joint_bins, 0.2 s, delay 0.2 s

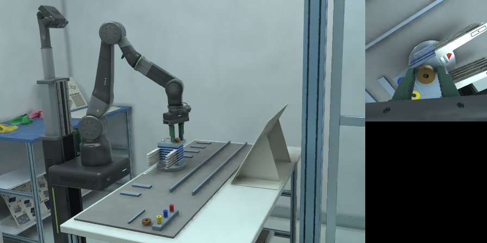R joints -18 23 101 0 56 -136, 456 63 146, 0 0 -100, -42 -91 0, 37. Torso joints 468. Base. Camera 1189 -1470 585, -41 89 -21, 91 41 -4

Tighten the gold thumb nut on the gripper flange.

128 128 128 128 128 127 0 128 128 128 128
